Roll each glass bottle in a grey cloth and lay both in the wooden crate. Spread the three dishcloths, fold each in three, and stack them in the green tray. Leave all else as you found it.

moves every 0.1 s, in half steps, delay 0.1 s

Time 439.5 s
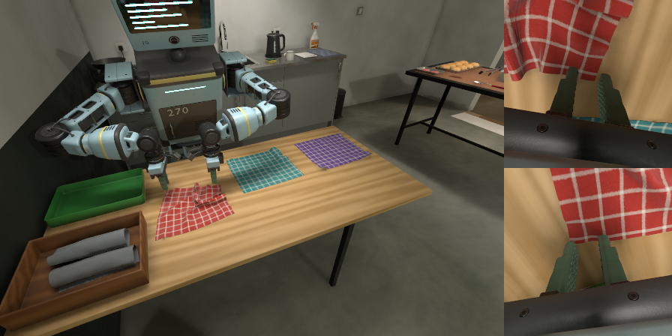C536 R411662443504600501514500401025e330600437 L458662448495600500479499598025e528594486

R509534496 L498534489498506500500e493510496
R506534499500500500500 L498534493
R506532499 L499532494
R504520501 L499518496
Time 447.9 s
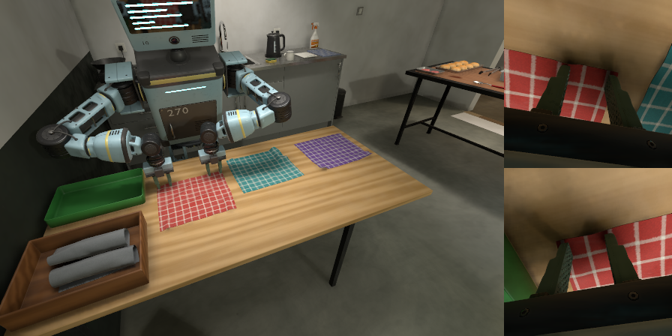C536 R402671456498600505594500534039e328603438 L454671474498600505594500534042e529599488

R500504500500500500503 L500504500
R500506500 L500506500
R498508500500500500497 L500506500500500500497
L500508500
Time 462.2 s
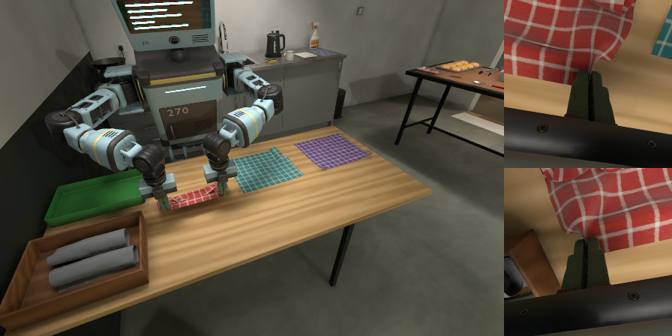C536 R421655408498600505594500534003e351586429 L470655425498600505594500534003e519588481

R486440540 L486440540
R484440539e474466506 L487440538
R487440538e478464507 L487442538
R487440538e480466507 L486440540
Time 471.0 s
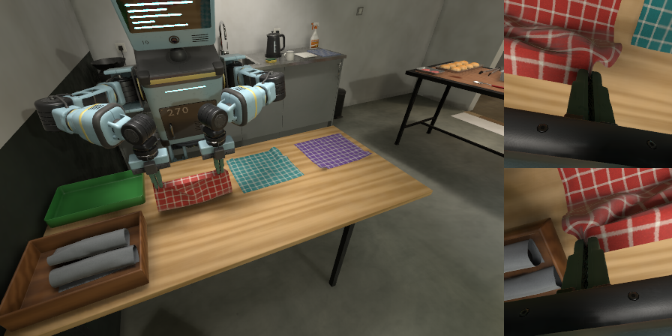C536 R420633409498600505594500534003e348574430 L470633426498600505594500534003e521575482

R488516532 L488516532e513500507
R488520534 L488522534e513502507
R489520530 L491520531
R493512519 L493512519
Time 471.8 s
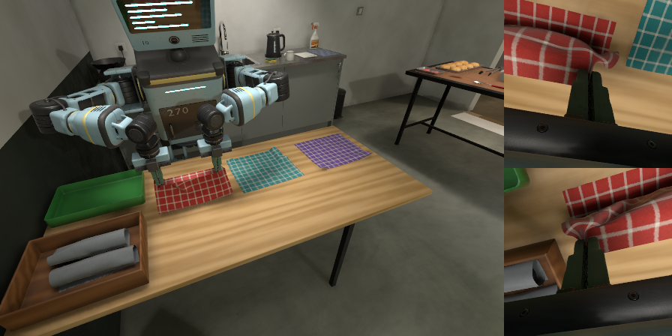C536 R417637419497600506594501534003e343576431 L466637436498600505594500534003e525576484

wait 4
R496508509 L498508510
R493514521 L493514519
R490518524 L490518524
R491516522 L491516522
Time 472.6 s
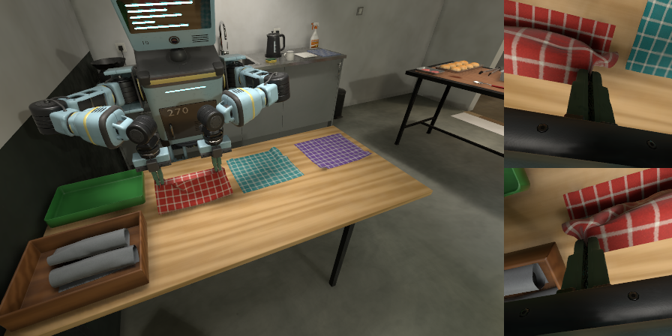C536 R417639421497600506594500534003e342577431 L466639438498600505594500534003e526577484

R495512513 L494510515
R499504504 L499504506
hold
hold
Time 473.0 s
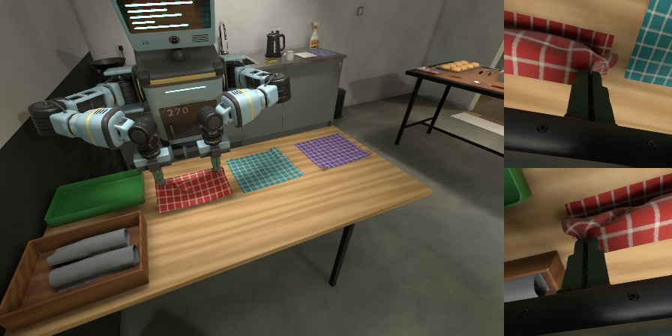C536 R415641424497600506594501534003e340578431 L464641441498600505594500534003e527578485

hold
hold
R499512504 L499514504
R498526508 L498526508
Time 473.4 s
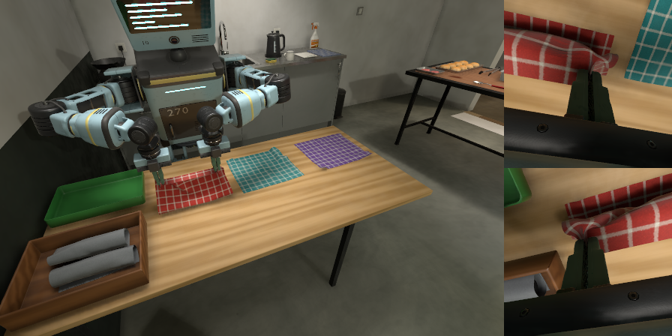C536 R415641424497600506594501534003e340578431 L464641441498600505594500534003e527578485

R496534507 L498532508
R496532507 L497530505
R497530505 L499530506
R499528504 L499528506
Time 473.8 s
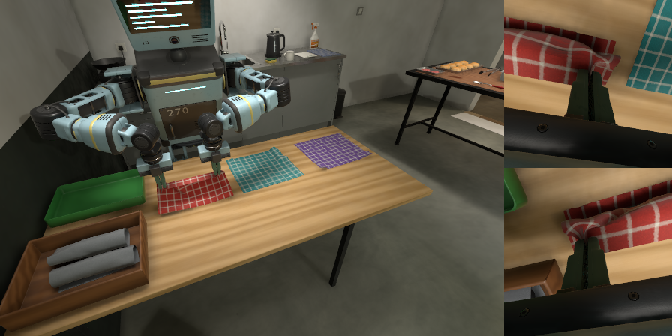C536 R415648425497600506594501534003e340581431 L464648442498600506594500534003e527581485

R500528500 L500528502
R501528496e504506499 L500528498
R501528494 L503526495
R502526492 L504526493500498500500
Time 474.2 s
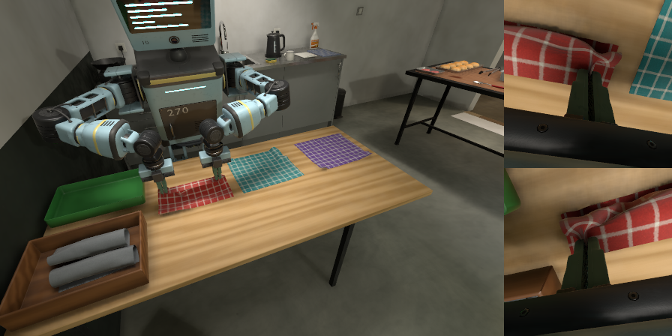C536 R415654425497600506594500534003e341583431 L464654443498600505594500534003e526585485

R503526488 L505528489
R504526484 L506528485
R506528485 L506526483
R506526483 L506526483
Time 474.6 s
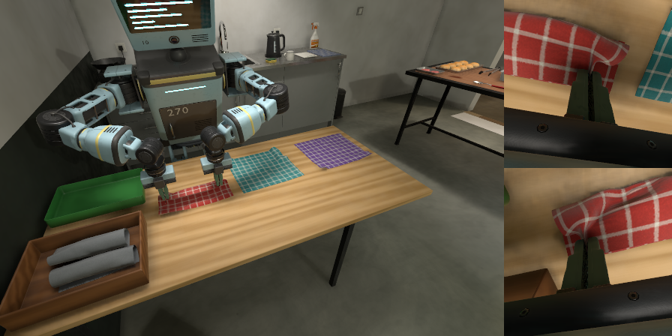C536 R416660423498600506594500534003e342586431 L465660440498600506594500534003e525588484

R507524481 L508524483
R506522483 L506522483
R504520484 L506520485
R504516484498500501500 L505518487
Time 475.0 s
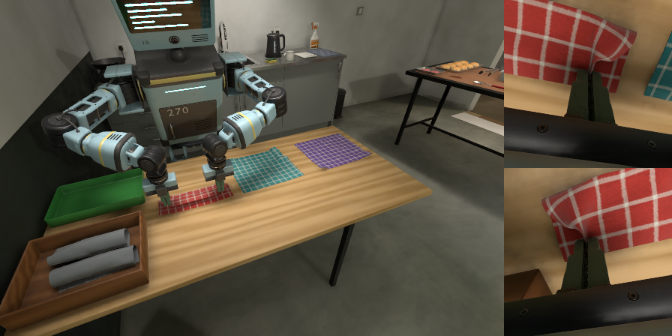C536 R417665419497600506594500534003e345589430 L466665436498600506594500534003e524591483

R505516487 L505516487
R504514491 L505514489
R501508494 L503508495
hold
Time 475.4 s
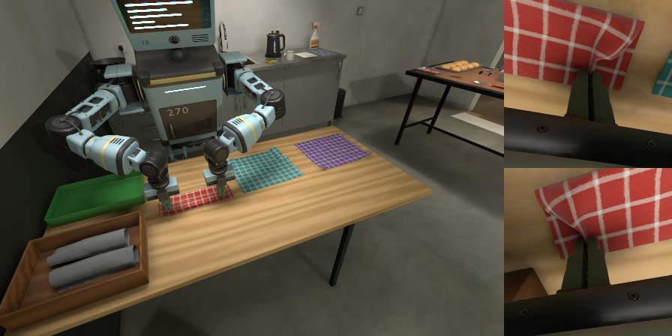C536 R418668417497600505594501534003e347591430 L467668434498600506594500534003e522593483

hold
hold
R500508500 L500508500
R500514502 L498514500
R500512502 L498512501
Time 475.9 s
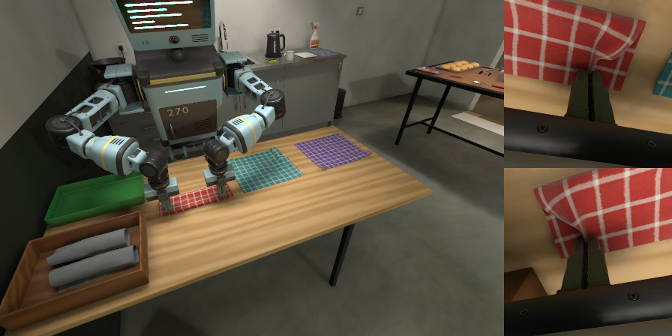C536 R418669416497600505594501534003e347591430 L467669434498600505594500534003e522594483

hold
hold
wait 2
L500502498
R500502500
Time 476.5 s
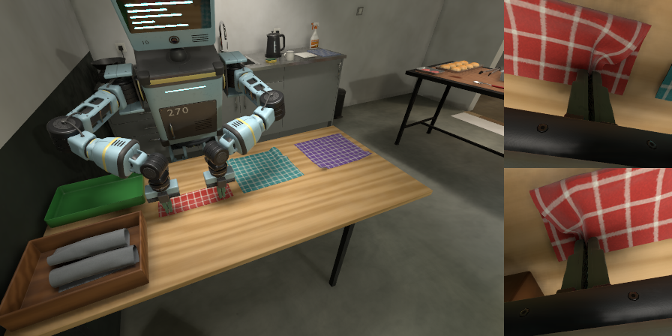C536 R418670417497600505594501534003e348592430 L467670434498600506594500534003e521595483

L500502500
R500504500
L500502500
R498502500500500500507 L502502500500500500507
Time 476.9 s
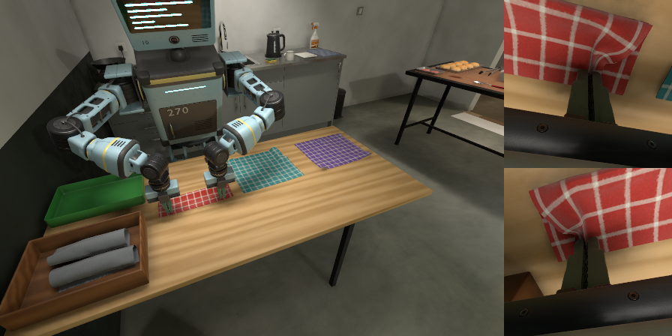C536 R418671417497600505594501534003e348592430 L467671434498600506594500534003e521595483

R494502499 L505502503
R490500498500500500511 L509500504500500500515
R491500496 L511500505
R491500496500500500509 L510500502500500500509
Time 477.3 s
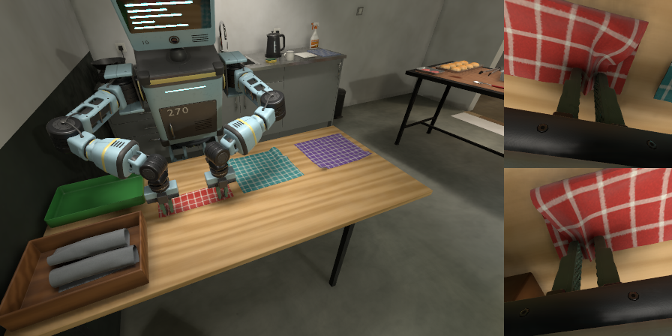C536 R417671416497600505594501534018e347592430 L468671434498600506594500534018e522595483

R491500496 L510500502
R490500498500500500509 L509500504500500500509
R490500498 L511500505
R493498496 L508500502
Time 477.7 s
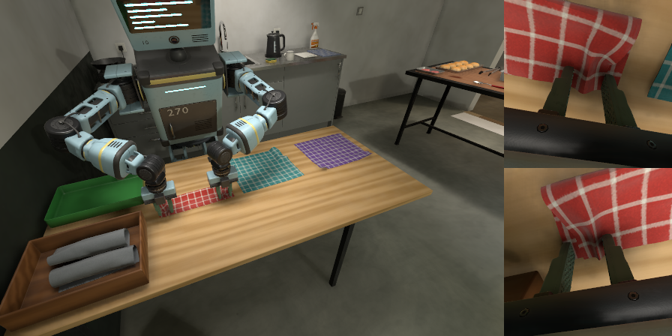C536 R415671416497600505594501534036e345592431 L470671435498600506594500534036e524595484

R497496497 L504496501
hold
R500498500
hold
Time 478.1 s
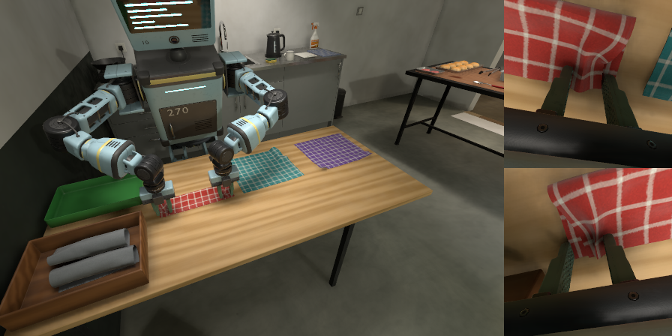C536 R414671415497600505594501534036e344592431 L471671435498600505594500534036e525594485

hold
hold
R500482500 L500484500
R498466501 L498466501
R497458505 L497458505
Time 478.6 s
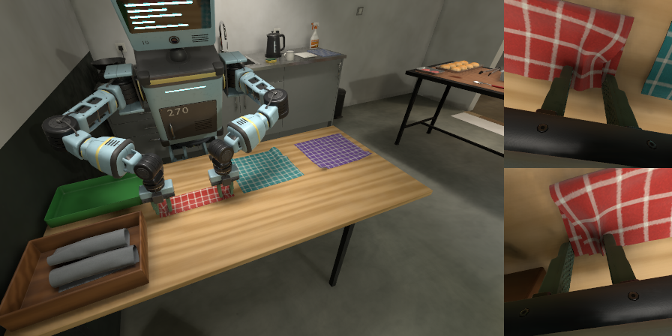C536 R414668415497600505594501534036e344591431 L471668435498600505594500534036e525594485

R497460512 L494460509
R496460518 L492458515
R494460523 L489460522
R493460531 L487460528
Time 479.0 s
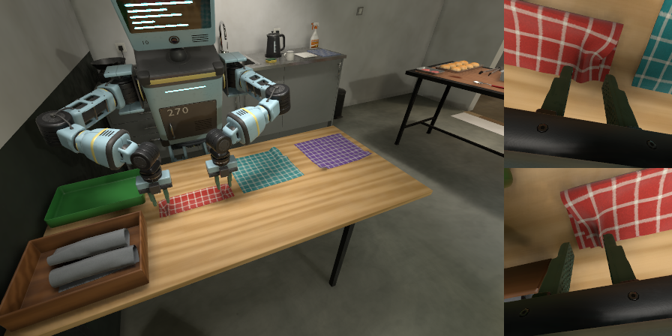C536 R413659418497600505594501534036e341587431 L470659438498600505594500534036e527589485

R492460535 L486460532
R490462535 L484460533
R492460535 L484460533
R492460535 L484460531
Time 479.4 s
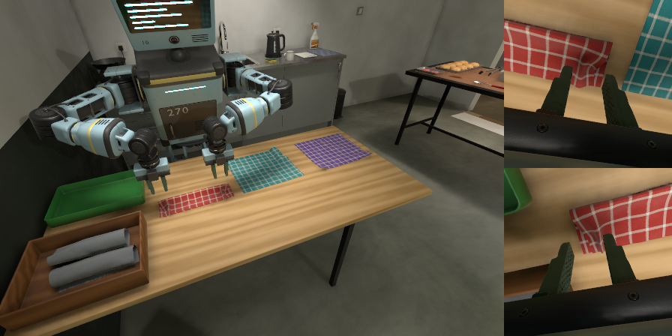C536 R411651425497600504594501534036e337583432 L466651445498600505594500534036e529584487

R492462533 L487462530
R495476519 L491478519
R497492505502500500500 L496494507
R500500500 L500500500
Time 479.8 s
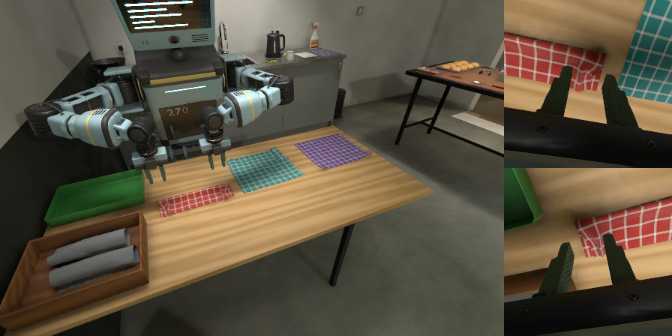C536 R410644431497600505594501534036e335580433 L464644450498600505594500535036e531581488

hold
hold
hold
R526512475e529498490 L526512475
